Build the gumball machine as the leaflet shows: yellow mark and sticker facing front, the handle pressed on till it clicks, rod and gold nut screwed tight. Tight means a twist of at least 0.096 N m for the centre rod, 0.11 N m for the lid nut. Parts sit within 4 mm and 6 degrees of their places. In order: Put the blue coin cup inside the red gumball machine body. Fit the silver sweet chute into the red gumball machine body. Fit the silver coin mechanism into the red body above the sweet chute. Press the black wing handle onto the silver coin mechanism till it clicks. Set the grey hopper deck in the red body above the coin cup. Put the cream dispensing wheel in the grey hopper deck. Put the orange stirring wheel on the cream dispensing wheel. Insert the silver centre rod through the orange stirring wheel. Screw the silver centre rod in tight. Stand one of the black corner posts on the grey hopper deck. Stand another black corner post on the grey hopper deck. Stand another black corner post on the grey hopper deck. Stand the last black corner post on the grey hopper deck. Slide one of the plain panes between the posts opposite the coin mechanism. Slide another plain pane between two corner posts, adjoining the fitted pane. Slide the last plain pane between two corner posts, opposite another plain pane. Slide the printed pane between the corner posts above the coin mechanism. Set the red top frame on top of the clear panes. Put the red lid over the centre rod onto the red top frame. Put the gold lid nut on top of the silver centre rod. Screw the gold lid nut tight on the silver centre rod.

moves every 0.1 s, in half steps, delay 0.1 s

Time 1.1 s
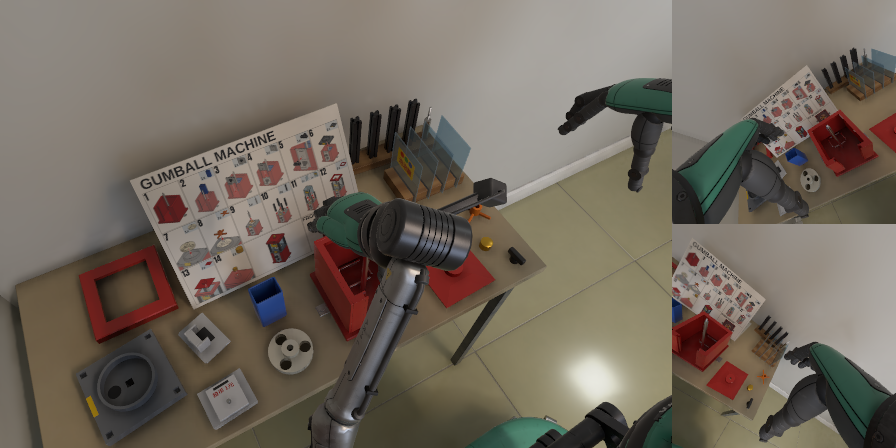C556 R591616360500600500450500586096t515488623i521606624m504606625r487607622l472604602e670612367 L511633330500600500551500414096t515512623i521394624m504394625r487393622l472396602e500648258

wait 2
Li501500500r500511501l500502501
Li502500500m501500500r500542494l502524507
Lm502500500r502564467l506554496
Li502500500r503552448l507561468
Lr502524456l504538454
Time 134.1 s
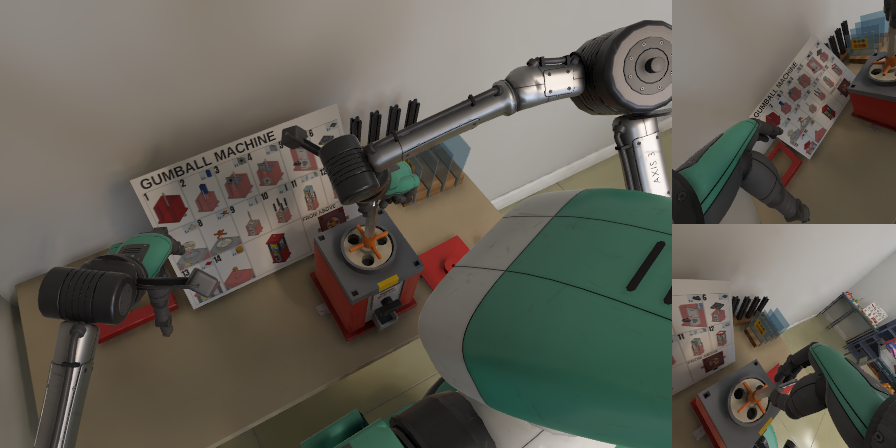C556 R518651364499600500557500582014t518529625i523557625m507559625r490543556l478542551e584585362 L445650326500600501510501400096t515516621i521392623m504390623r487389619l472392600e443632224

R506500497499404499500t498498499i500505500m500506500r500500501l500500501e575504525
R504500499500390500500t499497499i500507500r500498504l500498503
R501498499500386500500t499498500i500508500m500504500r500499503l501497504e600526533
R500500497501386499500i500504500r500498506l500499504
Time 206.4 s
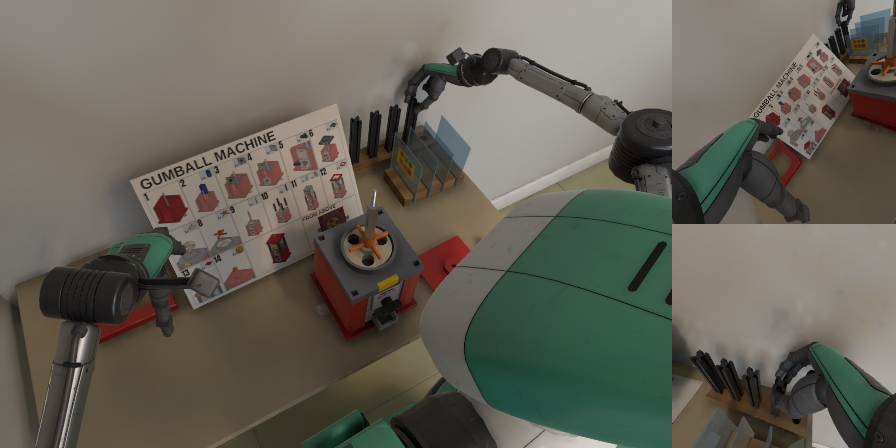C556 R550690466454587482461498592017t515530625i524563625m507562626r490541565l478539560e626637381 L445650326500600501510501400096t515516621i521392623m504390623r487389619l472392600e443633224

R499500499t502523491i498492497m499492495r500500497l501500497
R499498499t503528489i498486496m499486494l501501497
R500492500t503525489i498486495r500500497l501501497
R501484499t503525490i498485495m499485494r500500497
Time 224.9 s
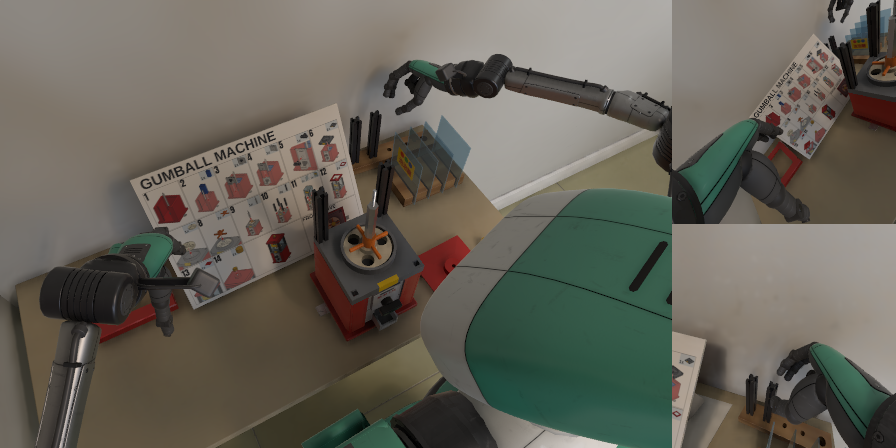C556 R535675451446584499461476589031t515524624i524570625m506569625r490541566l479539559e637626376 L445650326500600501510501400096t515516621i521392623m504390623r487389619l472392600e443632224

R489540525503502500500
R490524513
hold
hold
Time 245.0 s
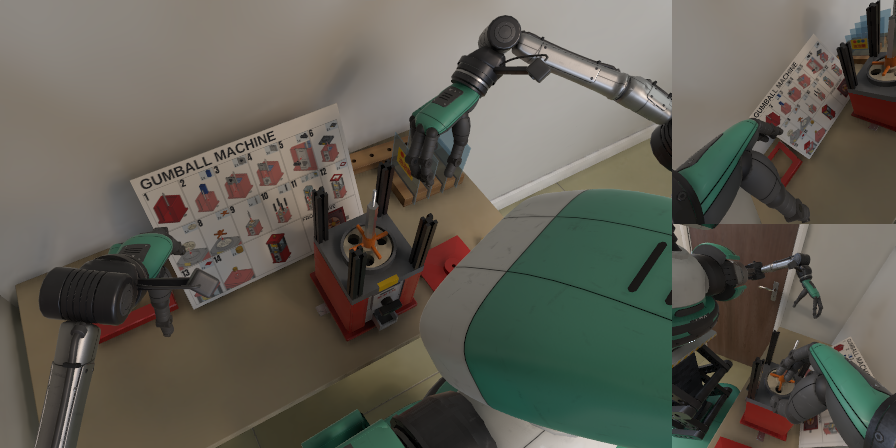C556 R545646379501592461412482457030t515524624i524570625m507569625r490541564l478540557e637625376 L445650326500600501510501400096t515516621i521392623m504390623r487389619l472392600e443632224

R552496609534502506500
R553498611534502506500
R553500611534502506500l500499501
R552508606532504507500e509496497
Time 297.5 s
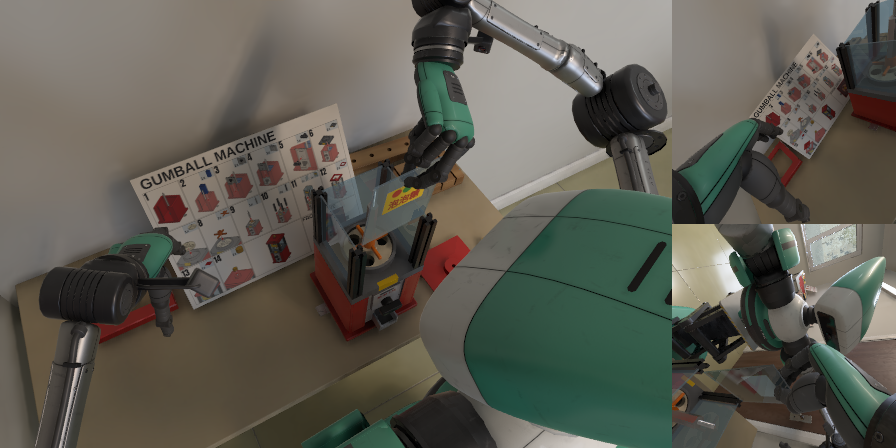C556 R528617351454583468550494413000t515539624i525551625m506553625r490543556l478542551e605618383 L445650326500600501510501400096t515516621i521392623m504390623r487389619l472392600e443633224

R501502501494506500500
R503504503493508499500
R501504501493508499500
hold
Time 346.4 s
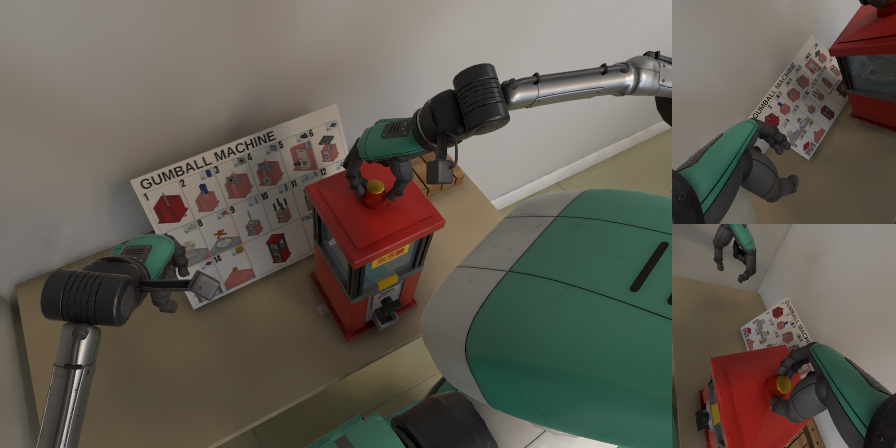C556 R518640364499600501403499526032t515523625i524570625m507571626r490540564l478540557e625602374 L445650326500600501509501400039t514480624i524426626m507426626r490460566l479461559e443632223

R499500501499388501500e463552531
R497500500497388500500r500501501l500500501
R497500500497388500500e423532525
R499500499497388500500
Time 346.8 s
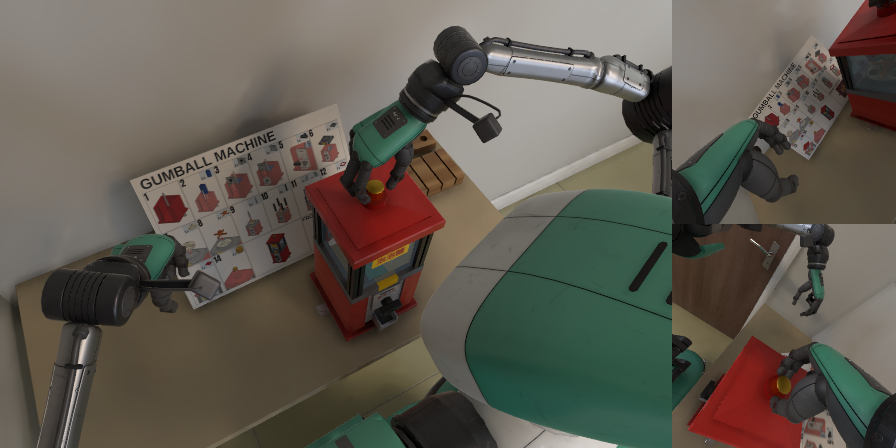C556 R518640364499600501414499449032t515523625i524570625m507571626r490540566l479539559e619613380 L445650326500600501509501400039t514480624i524426626m507426626r490460566l479461559e443632223

R499498499499388499500e398518511
R499500499499388499500
R499498499497410497500e412502494
R500500497497454497500
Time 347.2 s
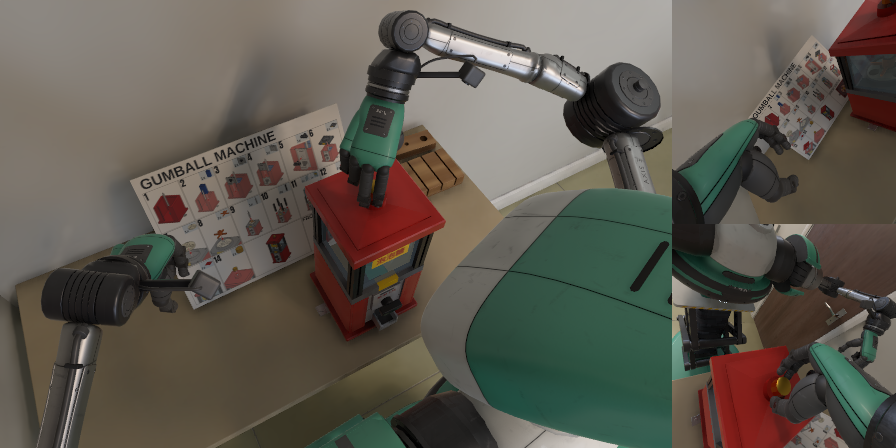C556 R518640364498600500477500403032t515523625i524570625m507571626r490540566l478539559e599618383 L445650326500600501509501400039t514480624i524426626m507426626r490460566l479461559e443632223

hold
hold
hold
hold
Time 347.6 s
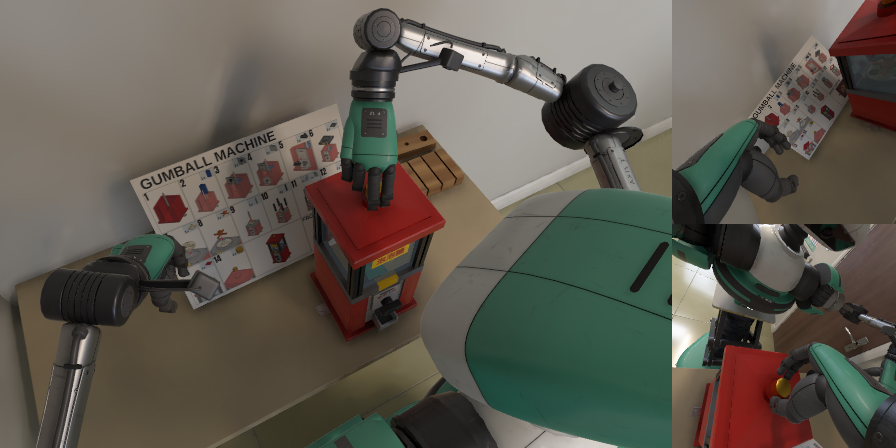C556 R518640364499600499497499400032t515523625i524570625m507571626r490540566l478539559e594617382 L445650326500600501509501400039t514480624i524426626m507426626r490460566l479461559e443632223

R497500500501504499500t500503500i500498500m500496500
R497500500501512499500t500506500i500496500m500494500
R500500500500528500500i500496500
R501500501500544500500i500496500
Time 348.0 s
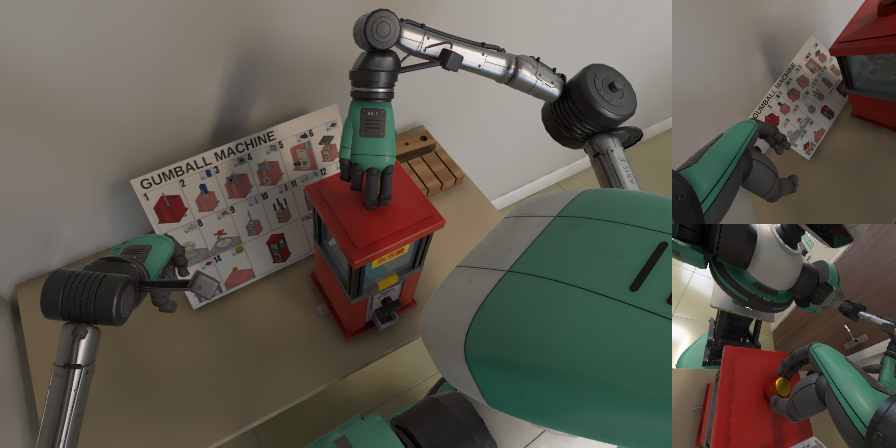C556 R518640364500600499493499400027t515526625i524569625m507568626r490540566l478539559e594617382 L445650326500600501509501400039t514480624i524426626m507426626r490460566l479461559e443632223

R500500500500566500500t500505499i500499500m500498499e566492502
R501500499500586500500t502511497i499497499m499494498r500500497l500500498
R501498499501602501500t502515496i499495499m499493497l501500497
R501498499499610501500t502512497i499496499m499494498r500500497e596480484
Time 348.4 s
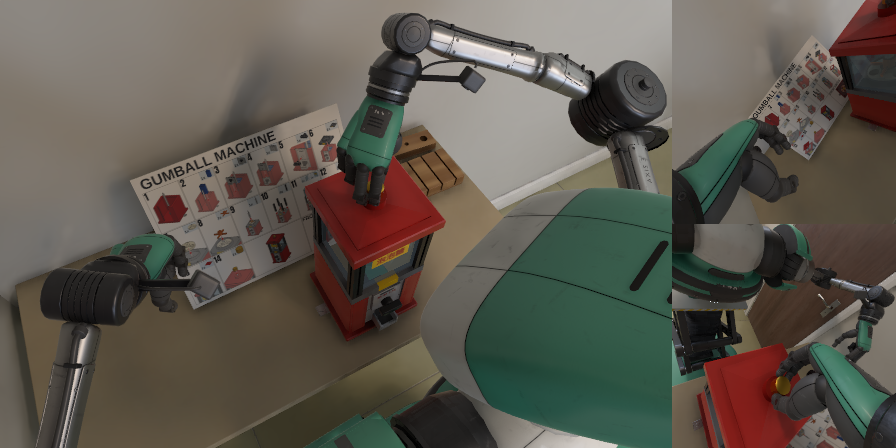C556 R518641364500600500450500413022t514529624i524566625m507565625r490540565l478539559e606616382 L445650326500600501509501400039t514480624i524426626m507426626r490460566l479461559e443632223

R500498497499614501500i500494499m500493498r500500497l501501498
R500498497499614501500t502510497m500494498r500500497l501500498
R500498497500614500500t501509498i499495499m500495498l500500498e546446466
R501498499500614500500t501508498i499498499m500496498r500500497l500500498
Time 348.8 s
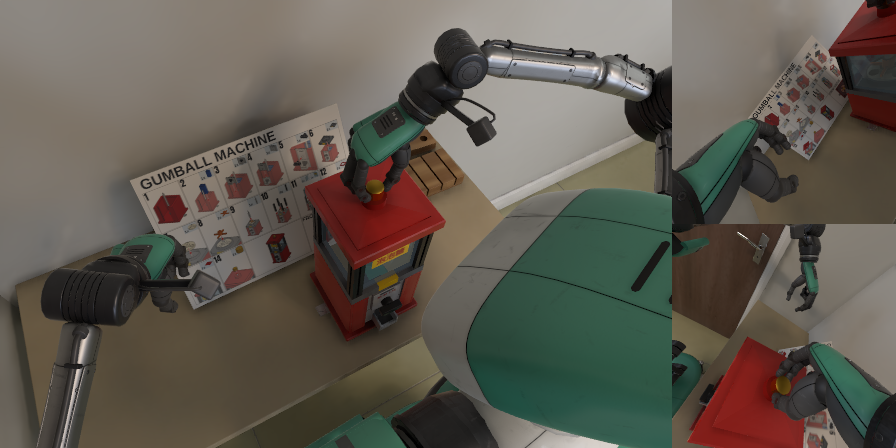C556 R518640364500600500403499476021t515529624i524565625m506564625r490540561l479540556e622610378 L445650326500600501509501400039t514480624i524426626m507426626r490460566l479461559e443632223

R500498497503614500500t501506499m500497499l500500498
R499498499503614500500t501505499i500498499r500501498l500501498e468422464
R500498500503614500500i500497499
R500498500501614499500t502507498e423418456
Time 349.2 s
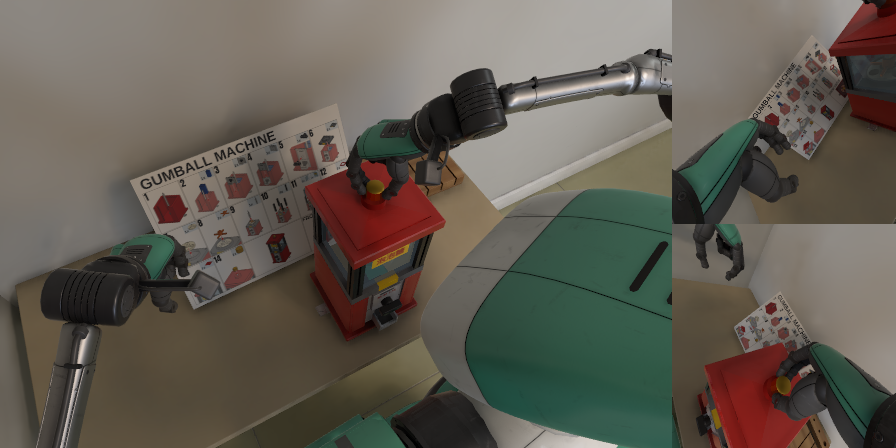C556 R518640364499600499415500553022t514529624i524566625m506565625r490540559l479540553e622596371 L445650326500600501509501400039t514480624i524426626m507426626r490460566l479461559e443632223

R499498501503614497500r499501499
R499498501503614497500m500495498e394452464
R500498500503614497500t501508498i499496499l500501499
R499498501503614497500t501510497r500501499e397472458
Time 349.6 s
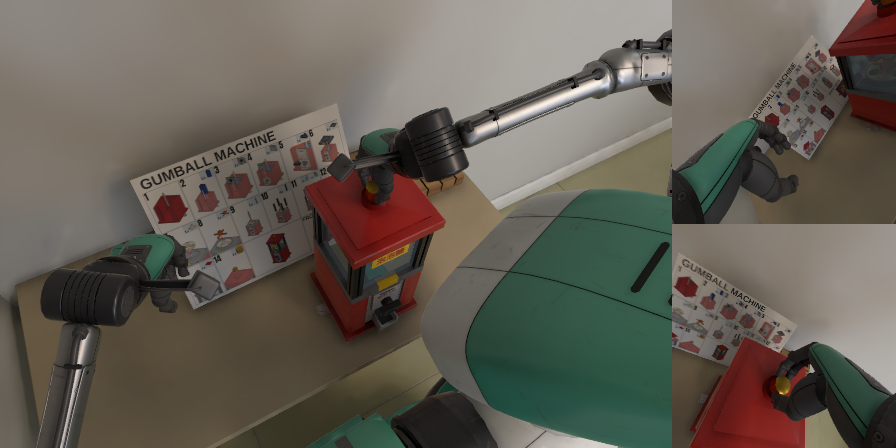C556 R517640364499600500480500598021t515529624i524566625m506565625r490542558l479541552e605583363 L445650326500600501509501400039t514480624i524426626m507426626r490460566l479461559e443632223

R500496503503614497500i499495499e404476451
R500496500503608500500t501512497r500501499l500500499
R500496500503570500500m500495498r500501499
R501496501501528499500
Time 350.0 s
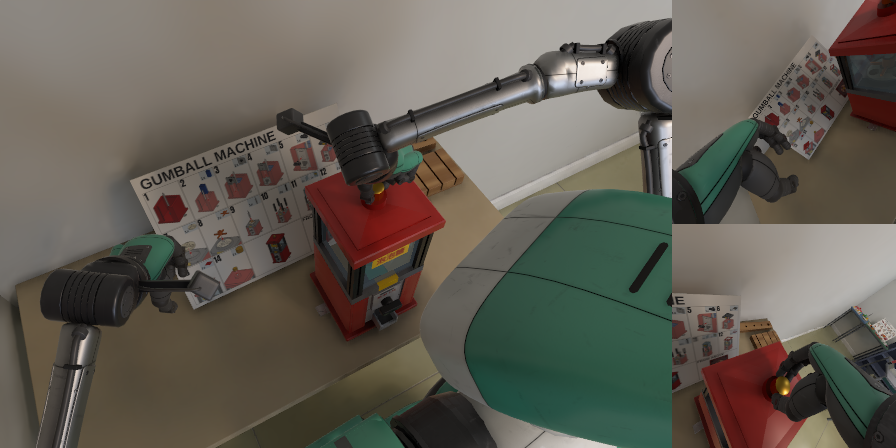C556 R517640363499600501557500582021t515529624i524565625m506564625r490542557l478542551e586579355 L445650326500600501509501400039t514480624i524426626m507426626r490460566l479461559e443632223

hold
Rt502510498
Rt502508498i500497499m500497499
R501496501499494499500t500503500i500499500m500499500
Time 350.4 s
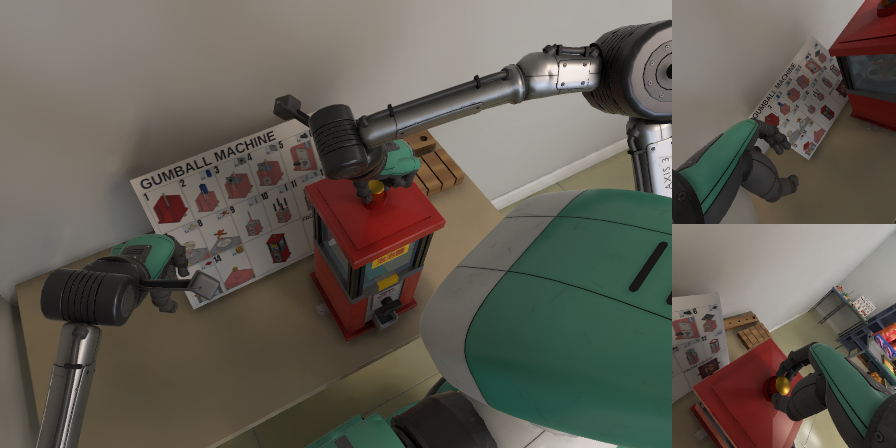C556 R517640364500600501566499575021t514529624i524565625m506564625r490543556l478542551e583579355 L445650326500600501509501400039t514480624i524426626m507426626r490460566l479461559e443632223

R503496503499486499500t499500500i500501500m500501500
R503496500500472497500t500499500i500502500m500501500
R503498500501456499500t500499499i500503500m500502500
R503500500500428500500t500499499i500503500m500503500e556498517
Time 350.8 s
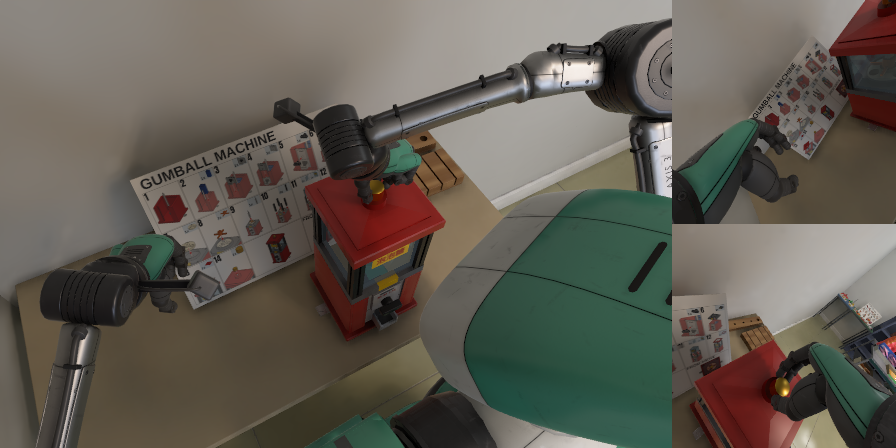C556 R517640364501600501558499581024t514526625i524566625m506565625r490543556l478542551e585579355 L445650326500600501509501400039t514480624i524426626m507426626r490460566l479461559e443632223

R503500500497404500500t500497500i500503500m500504500
R503498497497392500500t499498500i500501500e594518539
R501500499499388501500m500502500r500500501
R501500499500388503500t500499500m500501500r500500503l500499501e603550545
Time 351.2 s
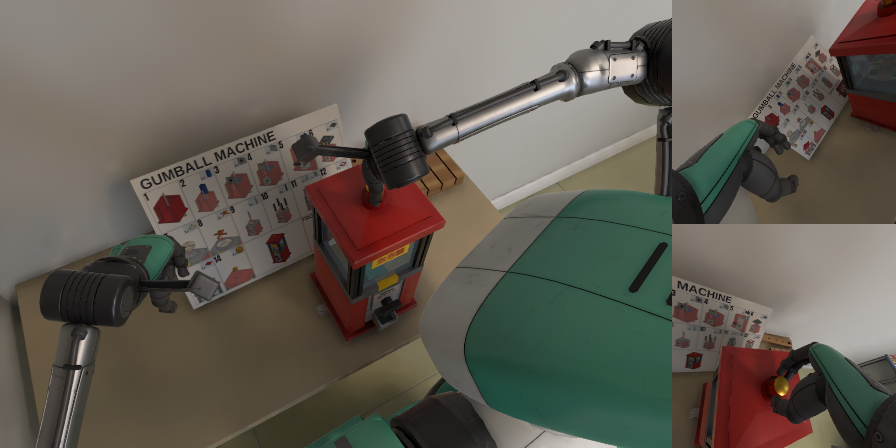C556 R518640364501600501500499600030t514524624i524569625m506569625r490543556l478542551e599581361 L445650326500600501509501400039t514480624i524426626m507426626r490460566l479461559e443632223

R501500499499388501500t501500500i500501500m500501500r500497506l501498505
R501500499499388501500r500499504l501499504e587574540
R500500500499388501500r500497504l501498504
R501500499499390501500r500498503l501498503
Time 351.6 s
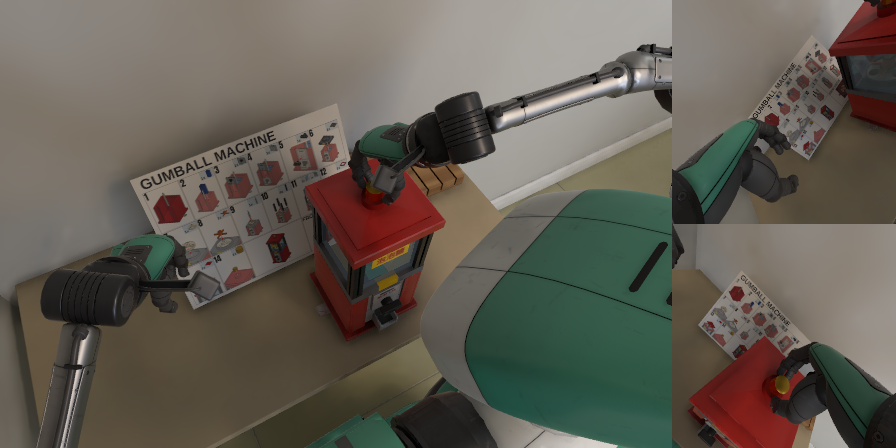C556 R518640364500600501428499569032t514523624i524570625m506570625r490541561l478540555e618593370 L445650326500600501509501400039t514480624i524426626m507426626r490460566l479461559e443632223

R501500501497390503500r500499503e528570528
R500500503497388503500r500500502l500500502
R499500501497388503500
R499500499499388501500r500501502e455544528
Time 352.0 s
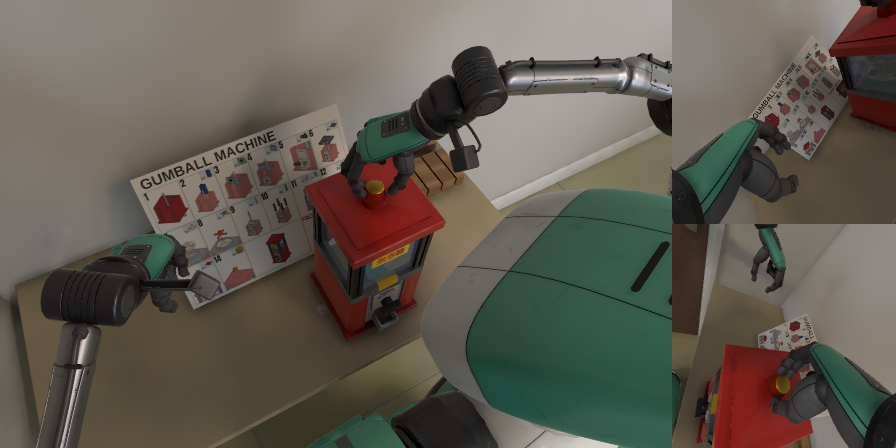C556 R518640364499600501400499496032t515523624i524570625m506570625r490540564l479538558e625607376 L445650326500600501509501400039t514480624i524426626m507426626r490460566l479461559e443632223

R497500500499388501500l500501501
R497498500497388500500
R499500499499388499500l500500501e402520515
R500500497499388499500
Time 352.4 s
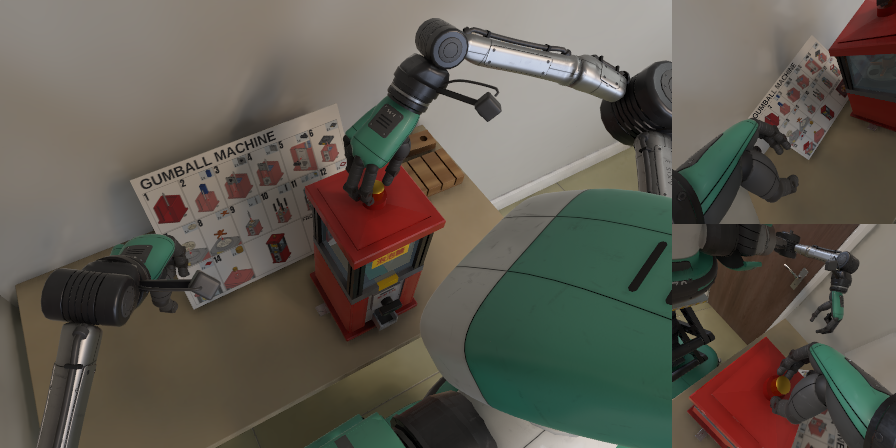C556 R518640364498600501433499426032t515523624i524570625m506570625r490541566l478539559e612616382 L445650326500600501509501400039t514480624i524426626m507426626r490460566l479461559e443632223

R500498497499394499500
R500500497497432497500e432500494
hold
R503498500500496497500
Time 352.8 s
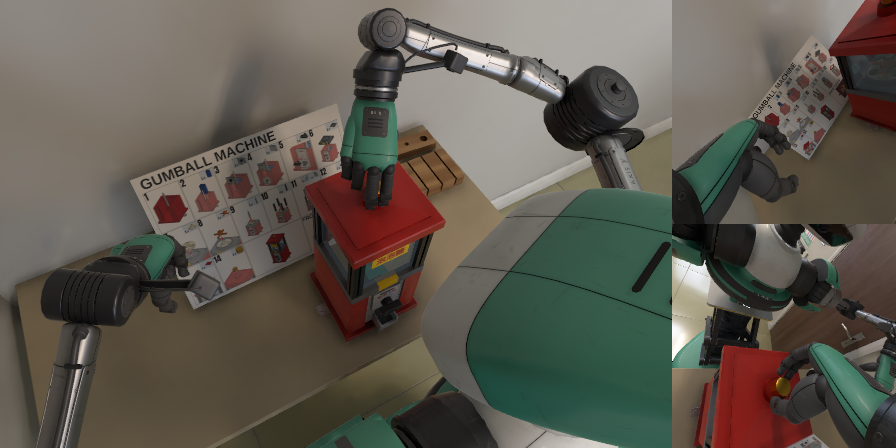C556 R518640364498600499495499400032t515523624i524570625m506570625r490541566l478539559e594618382 L445651326500600501509501400039t514480624i524426626m507426626r490460566l479461559e443632223

hold
hold
R497500497500506500500t500503500i500499500m500497500
R497502497500514500500t500505500i500496500m500495500
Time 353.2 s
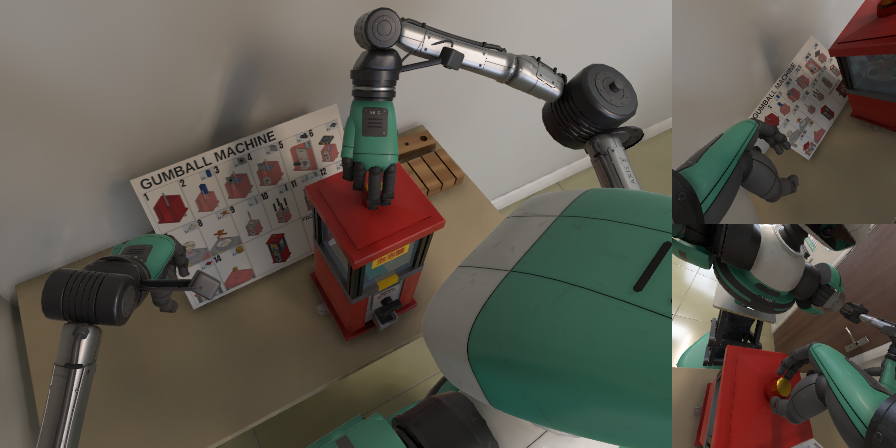C556 R518640364499600499497499400032t515523624i524570625m506570625r490541566l478539559e594617382 L445650326500600501509501400039t514480624i524426626m507426626r490460566l479461559e443632223

R499502499500528500500m500495500
R500500500500544500500t500499500i500496500
R501500499500566500500t501503499i500501500
R501500499501586501500t502511497i499498499m500496498r500500498l501501498e583490499
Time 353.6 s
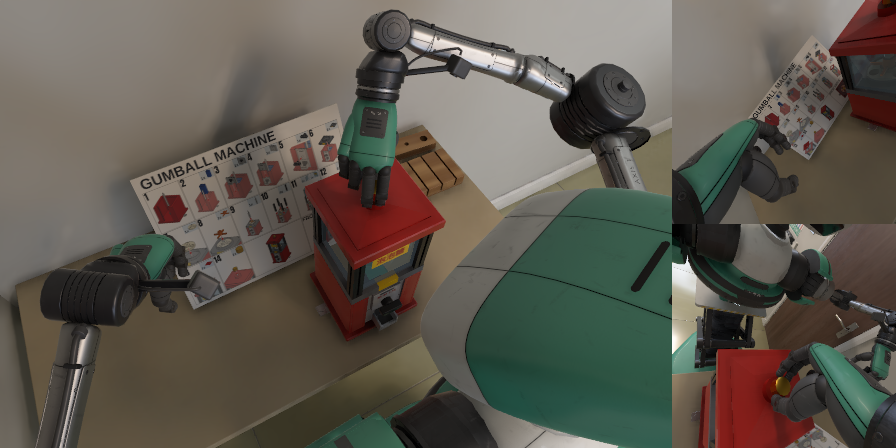C556 R518640364499600499477499403025t514526624i524566625m506565625r490541566l478539559e598617383 L445650326500600501509501400039t514480624i524426626m507426626r490460566l479461559e443632223

R501500499501602501500t502518495i499495498m500493497r500500497
R501498499499610501500t503523493i499491497m499489495l501501497e592474482
R501498496499612501500i499491498r500500497
R501498496499614501500t503521493i499491498m499488495r500500497l500500498
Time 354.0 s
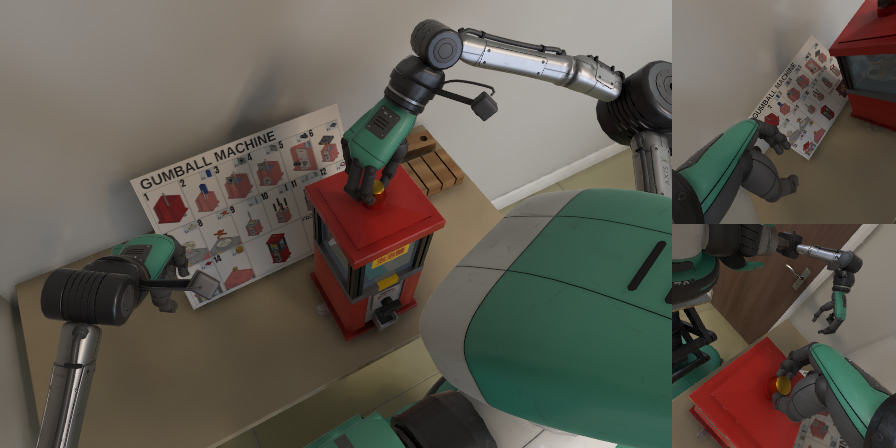C556 R518641364499600501420500439020t515530623i523565624m506565625r490541564l479540557e616614381 L445650326500600501509501400039t514480624i524426626m507426626r490460566l479461559e443632223

R500498497500614500500r500500497l500500498e544448468
R500498497500614500500t503518494i499492498m500489496r500500497l500500498
R500498497500614500500t502516495i499493498m500490496r500500497l500501498
R499498499501614499500t502514496i499494498m500491497l500501498e465420464
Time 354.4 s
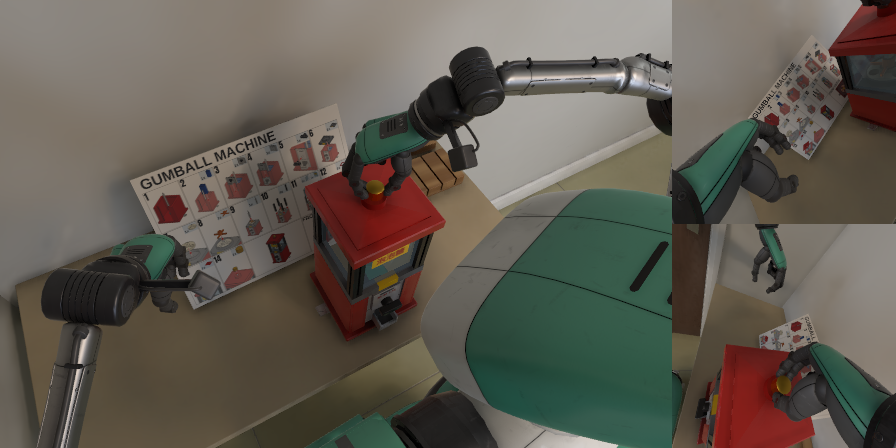C556 R518641364499600500401499516019t514530623i524564625m506565625r490541561l479540555e625604375 L445651326500600501509501400039t514480624i524426626m507426626r490460566l479461559e443632223

R499498499503614500500t502512496m500492497r500501497l500501498
R499496499504614499500t502511497i499495499l500501498e423416456
R500496500503614497500t501510497m500493498
R500496500503614497500i499495499r499501499l500501499e397436450
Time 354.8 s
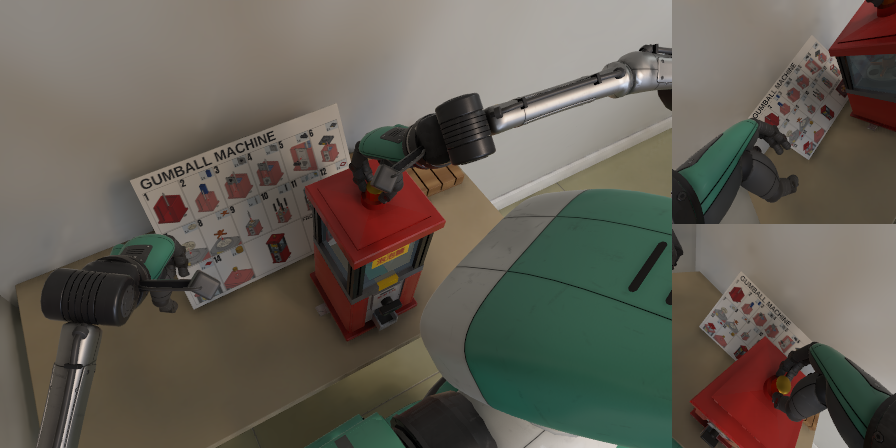C556 R518640363499600500443499582020t515530624i524565625m506565625r490541557l478541552e615589367 L445650326500600501509501400039t514480624i524426626m507426626r490460566l479461559e443632223

R500498500503614497500
R500498500503614497500r500501499e397468450
R501498501501614499500t501510498i499496499m500494498r500501499
R500496500501606499500
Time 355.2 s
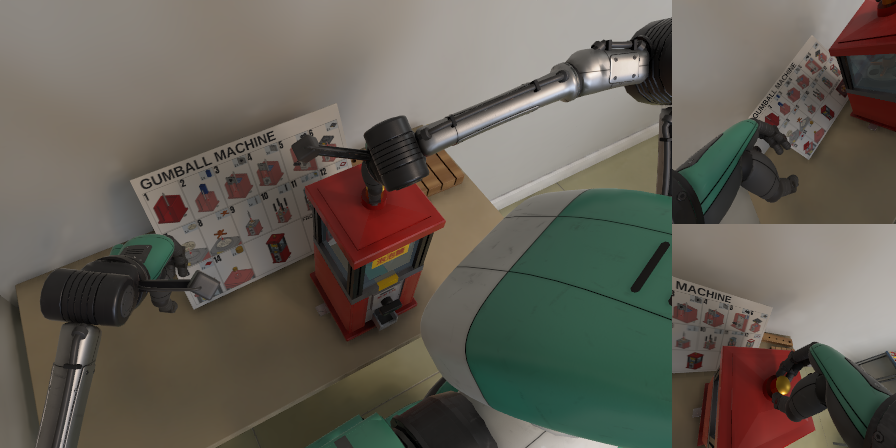C556 R517641363500600500521500598020t515529624i524565625m506564625r490542556l478542551e594579358 L445650326500600501509501400039t514480624i524426626m507426626r490460566l479461559e443632223

R500496500501568499500t501510498m500495498
Rt501509498
Rt501508498i500497499m500495498
Rt501507498
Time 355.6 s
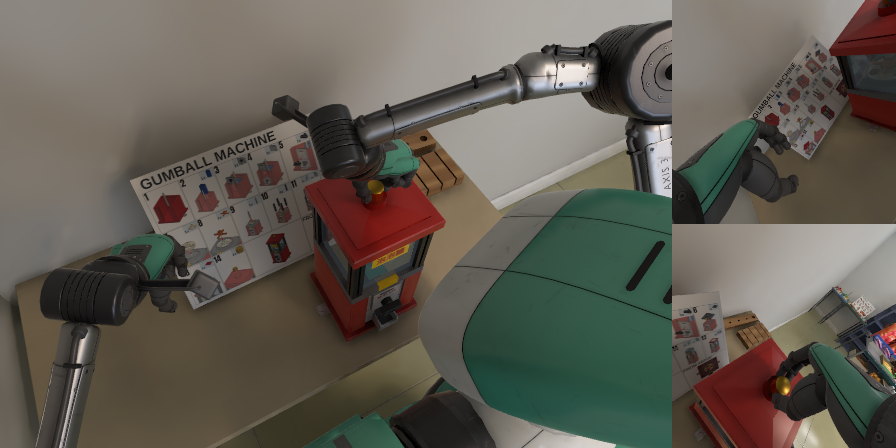C556 R517641363501600501566499575021t514529624i523565625m506565625r490543556l478542551e583579354 L445650326500600501509501400039t514480624i524426626m507426626r490460566l479461559e443632223

Rt500506498i500498499m500496498
hold
R501496501
Rt501510498i499496499m500495498
R503496500t501513497i499495499m500494498
Rt501514497m500493498
Rt501514496i499494499
Rt501513497i499495499
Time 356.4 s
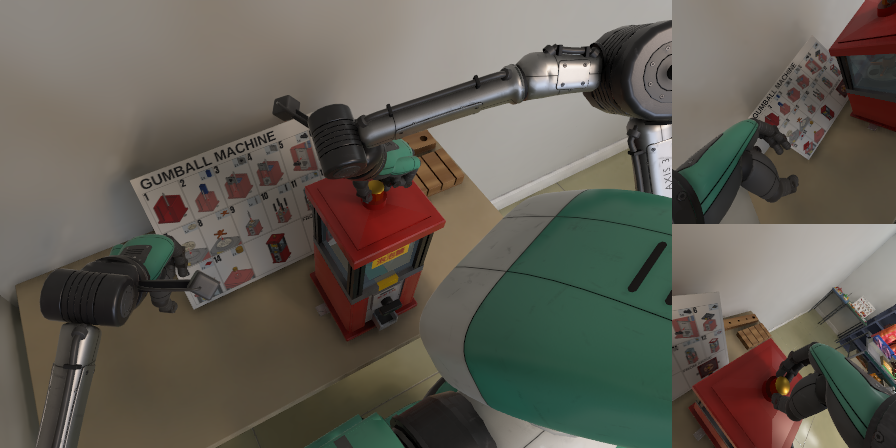C556 R517640364501600501566499575020t515529624i523564625m506564625r490543556l478542551e583579354 L445650326500600501509501400039t514480624i524426626m507426626r490460566l479461559e443632223

R501498501500498500500t500506499i500498500m500497499
R503496500500492500500t500500499i500501500m500501500
R503496500500480500500t500499500e516492499
R503498500500466500500t500499500i500502500m500502500
R503500500500442500500t500499500i500503500m500503500
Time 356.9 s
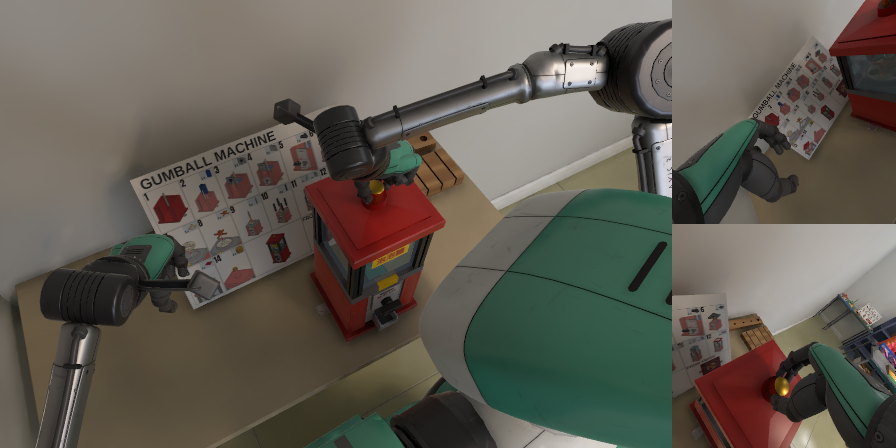C556 R517640364501600501558499581024t515526624i524565625m506565625r490543556l478542551e584578354 L445650326500600501509501400039t514480624i524426626m507426626r490460566l479461559e443632223

R503500500500414500500t500499500i500504500m500503500
R503500500499396501500t499498500i500502500m500503500e589514536
R503500500499390501500
R501498499499390501500t500498500m500502500r500499504l501498502e602542543
